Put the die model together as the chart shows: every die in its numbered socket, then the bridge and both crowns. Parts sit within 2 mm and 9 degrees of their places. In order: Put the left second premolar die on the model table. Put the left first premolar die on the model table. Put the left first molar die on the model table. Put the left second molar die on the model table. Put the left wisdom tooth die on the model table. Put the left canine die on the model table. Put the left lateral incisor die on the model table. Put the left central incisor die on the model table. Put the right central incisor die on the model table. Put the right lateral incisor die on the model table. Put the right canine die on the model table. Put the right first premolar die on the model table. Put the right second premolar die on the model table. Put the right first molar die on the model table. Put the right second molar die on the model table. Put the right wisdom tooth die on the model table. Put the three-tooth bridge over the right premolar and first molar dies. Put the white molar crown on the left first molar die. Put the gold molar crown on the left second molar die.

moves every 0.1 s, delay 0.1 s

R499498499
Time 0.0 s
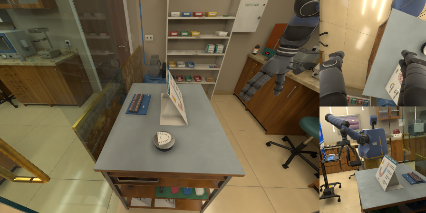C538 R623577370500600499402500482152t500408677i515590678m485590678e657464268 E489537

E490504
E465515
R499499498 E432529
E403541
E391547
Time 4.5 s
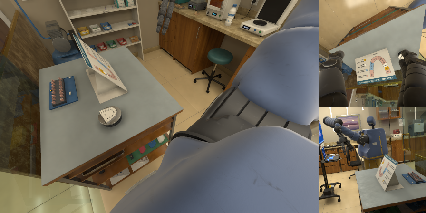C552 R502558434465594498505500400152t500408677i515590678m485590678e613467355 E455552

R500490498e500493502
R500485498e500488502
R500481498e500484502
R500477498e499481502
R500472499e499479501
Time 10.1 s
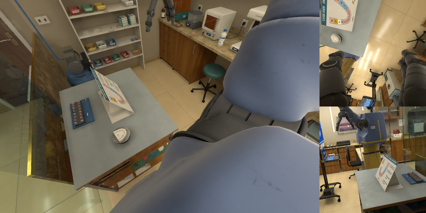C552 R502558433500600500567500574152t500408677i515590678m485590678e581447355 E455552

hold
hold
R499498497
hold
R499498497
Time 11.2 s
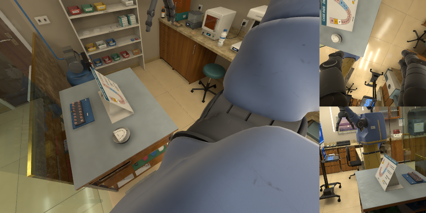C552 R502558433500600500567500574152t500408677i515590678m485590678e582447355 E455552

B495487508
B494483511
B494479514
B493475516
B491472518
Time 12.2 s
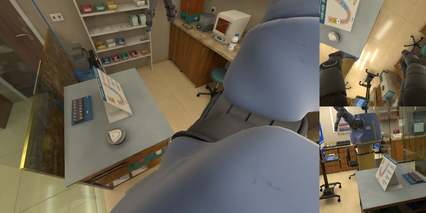C552 R502558433500600500567500574152t500408677i515590678m485590678e582447355 E455552

B487456528
B486455529
B486453531
B486454531
B486453531
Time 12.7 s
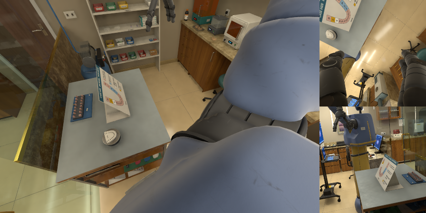C552 R502558433500600500567500574152t500408677i515590678m485590678e581447355 E455552

B486453530
R500498498 B486453530
B486454530
B486455529
B487458527
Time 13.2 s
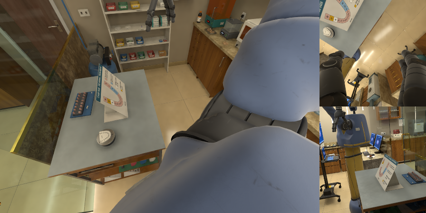C552 R502558433500600500567500574152t500408677i515590678m485590678e581447355 E455552

B488460526
B488462525
B489464524
B490467522
B491471519
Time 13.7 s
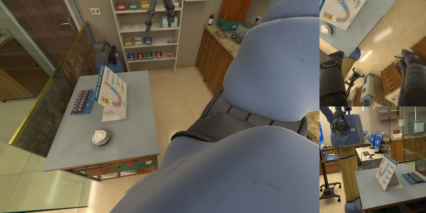C553 R502558433500600500567500574152t500408677i515590678m485590678e581447354 E455552

B492475516
B493478514
B494482512
B496486510
B497490506
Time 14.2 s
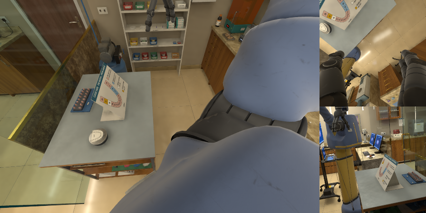C553 R502558433500600500567500574152t500408677i515590678m485590678e581446354 E455552

B498495503
B499497502
B498496505
B496491511
B494485516
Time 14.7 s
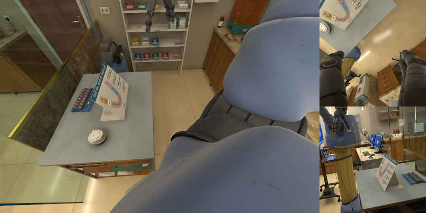C552 R502557433500600500567500574152t500408677i515590678m485590678e582447354 E455552

B492480522
B490475528
B488471532
B486466537
B485463541
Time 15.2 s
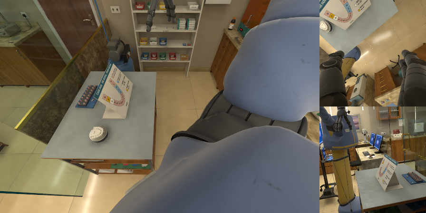C552 R502558433500600500567500574152t500408677i515590678m485590678e582447356 E455552

B484460544
B483457546
B483455548
B483454550
B483454550
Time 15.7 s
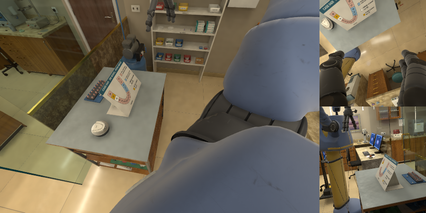C552 R502558433500600500567500574152t500408677i515590678m485590678e582447355 E455552

B483455549
B483456548
B483458546
B484461543
B486464539
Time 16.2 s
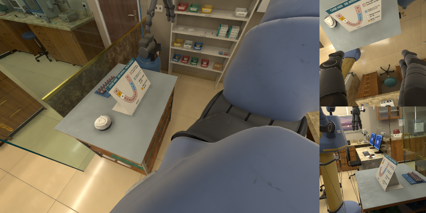C553 R502558433500600500567500574152t500408677i515590678m485590678e581447354 E455552

B487468535
B489472531
B490476526
B492481520
B494487515
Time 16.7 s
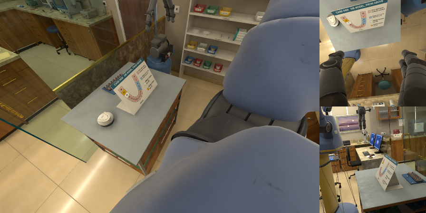C553 R501558433500600500567500574152t500408677i515590678m485590678e581446354 E455552

B497492509
hold
B500496504
B500491509
B500484515
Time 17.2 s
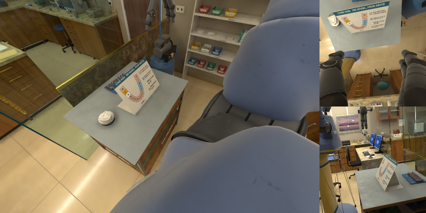C552 R502557433500600500567500574152t500408677i515590678m485590678e581447355 E455552

B501479521
B501474526
B501469530
B501465534
B501462538
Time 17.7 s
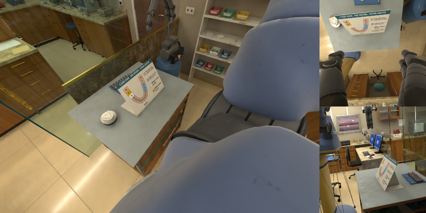C552 R502558434499600500567500574152t500408677i515590678m485590678e581447355 E455552

B501459540
B502456542
B502456543
B501456543
B501456543
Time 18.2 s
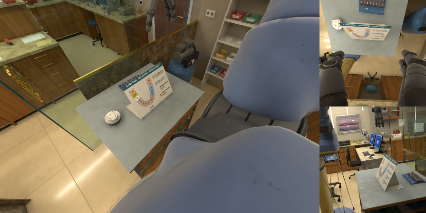C552 R502558434500600500567500574152t500408677i515590678m485590678e581447355 E455552

B502458541
B502461538
B501463536
B501468532
B501472528
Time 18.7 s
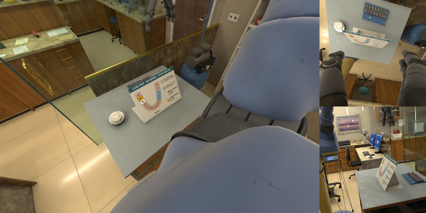C553 R502558433500600500567500574152t500408677i515590678m485590678e581446354 E455552

B500477523
B500482517
B500488511
B500494506
hold
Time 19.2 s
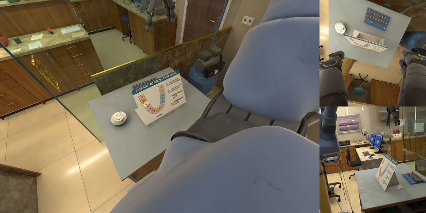C553 R502558433500600500567500574152t500408677i515590678m485590678e581446354 E455552

hold
hold
hold
R500504502500511500500t500502500i500499500m500499500
R498509504500523500500t500510500i500490500m500490500
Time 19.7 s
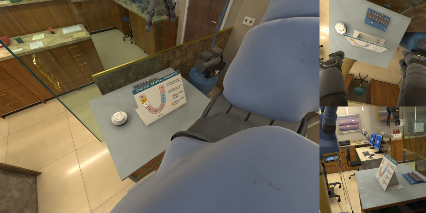C552 R502558433500600500567500574152t500408677i515590678m485590678e582447355 E455552

R496514505500532500500t500512500i500488500m500488500
R495517506500538500500t500511499i500489499m500489499
R494518506500542500500t500508499i500490499m500490499
R494519507500545500500t500506500i500489500m500489500
R494519507501545500500t500506500i500488500m500488500e502526524
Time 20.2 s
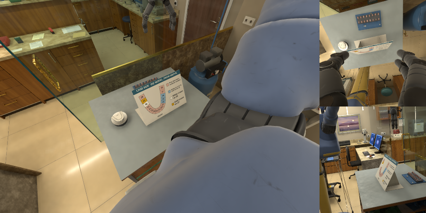C553 R500566437500600500597500524130t500423676i515575678m485575678e582454363 E455552

R495520508501546500500t500506500i500488500m500488500
R495519508500543500500t500507500i500488500m500488500
R495518507500541500500t500508500i500488500m500488500
R495515505501535500500t500508500i500488500m500488500
R497511503501528501500t500509500i500488500m500488500
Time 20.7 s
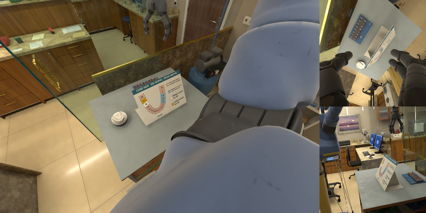C553 R497577442501600500585499447102t500433677i515557678m485557678e581465373 E455552

R498505500500516501500t500509500i500488500m500488500
R500500499t500510500i500488500m500488500
Rt500510500i500488500m500488500
Rt500510500i500488500m500488500
Rt500512500i500488500m500488500
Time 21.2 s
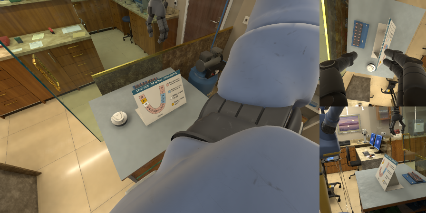C553 R496580443500600500568500426070t500447677i515539678m485539678e581468375 E455552

Rt500512500i500488500m500488500
R500499499t500512500i500488500m500488500
R500499499t500512500i500495500m500495500
Rt500512500i500495500m500495500
Rt500512500i500497500m500497500
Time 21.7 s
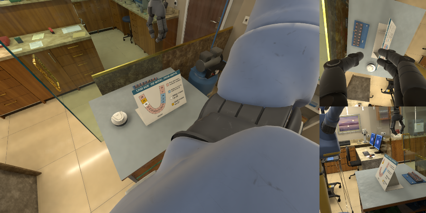C553 R496580443500600500568500427035t500465677i515522678m485522678e581468375 E455552

Rt500502500i500499500m500499500
Rt500506498i500492498m500493498
Rt500505500i500499500m500499500
Rt500507498i500496499m500496499
Rt500513496i500492497m500491497
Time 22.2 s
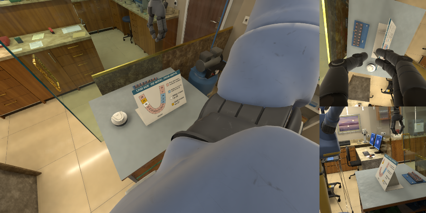C553 R496580443500600500568500427018t500477676i515517677m485517677e581468375 E455552

Rt500499500i500501500m500501500
R501498498501501500500t500502500i500499500m500499500
R502499500t500495503i500506502m500506502
R504499502501502501500
R507499504501503501500
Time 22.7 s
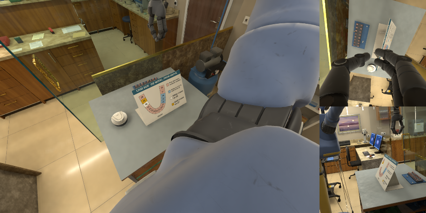C553 R497580444500600501567500426011t500482675i515516677m485516677e582469375 E455552

R510499505502504502500
R511500507502505502500
R513500508502507503500
R515501510503508503500
R517502511503508504500
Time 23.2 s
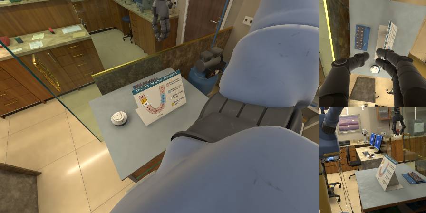C553 R502581448497600503561505421016t500480677i515519678m485519678e588472375 E455552

R518504512503509504500
R519505512503510504500e522517499
R520507514504511505500e523518499
R520508514504512505500
R521510514503513506500
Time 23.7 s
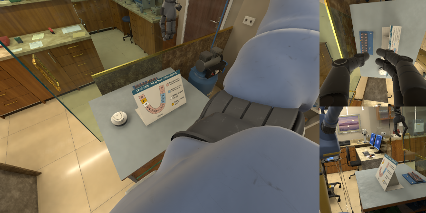C553 R511584456490599510546513412016t500480677i515519678m485519678e601480374 E455552

R521512514503513506500
R520514515503514507500e526530499
R518516515503514507500e525531499
R517518514503515507500e525535499
R515520513503515507500e524538500
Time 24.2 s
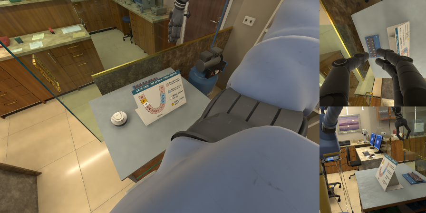C553 R521592465482597518521521405017t500480677i515519678m485519678e615494372 E455552

R512521513502515508500e522540500
R510523512502515509500e520543501
R507526512501515509500
R503526511501515508500
R499527510501515508500
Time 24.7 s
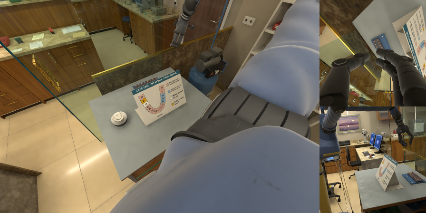C553 R527606474473592527488524404017t500480677i515519678m485519678e627518372 E455552

R495528509501514509500
R492527508500514509500e508550503
R488527507500514509500e503550505
R484527506500513509500e500548505
R480526505499512509500e499547504
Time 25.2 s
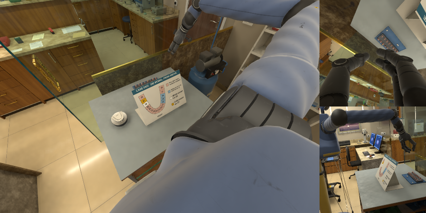C553 R524620479467588533463520409017t500480677i515519678m485519678e630537374 E455552

R477525504499512509500e495546506
R474522504499512509500e492542506
R471521502499511509500e489539507
R470520501499510508500e487539507
R469517500499509508500e487536506
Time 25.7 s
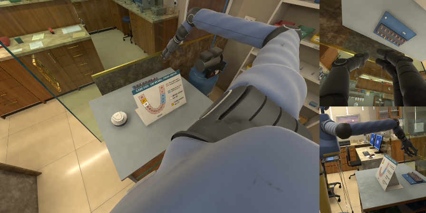C553 R512634482461584539442510419017t500480677i515519678m485519678e627559377 E455552

R467515499499509508500e484534507
R468514499498508507500e483532507
R468511499498508507500e483527507
R468510498499507507500e483526506
R469507497499506506500e484524505
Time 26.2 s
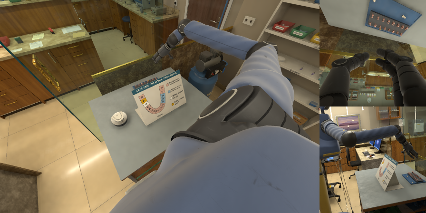C553 R495642483457580542429499429017t500480677i515519678m485519678e619576380 E455552

R471506496499505505500e484522505
R473504497499505505500e485519505
R475504496499505505500e486517504
R478502497499504504500e487514504
R481501496499503503500
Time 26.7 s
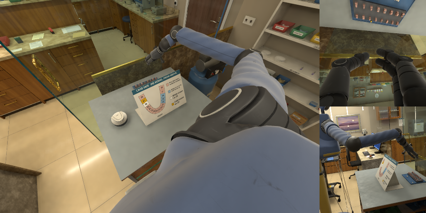C553 R480646482454576545423490437017t500480677i515519678m485519678e611586383 E455552

R484500497500502503500
R488500496500502502500
R492499497
R495498498
R498498498500500501500
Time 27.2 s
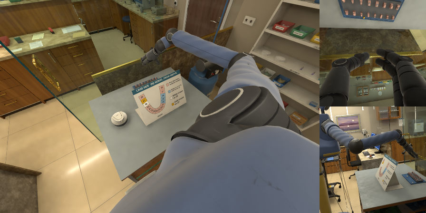C553 R472647481452575546421487440017t500480677i515519678m485519678e606591385 E455552

hold
hold
hold
R499502498
R499508498500501499500
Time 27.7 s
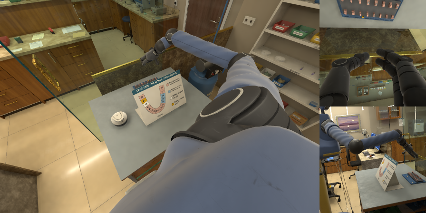C553 R472647481452575546421486440017t500480677i515519678m485519678e606591384 E455552

R498516497500501498500
R497524496501502497500
R496533496502503496500
R495538495502503496500
R495539495501503495500
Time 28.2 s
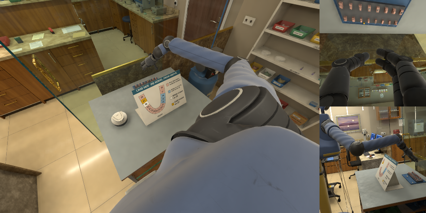C553 R471661481457576548419491443017t500480677i515519678m485519678e603596384 E455552

R496537496501504495500
R496533496501504496500
R496529495501503497500
R497523496501502497500
R498521496501502497500
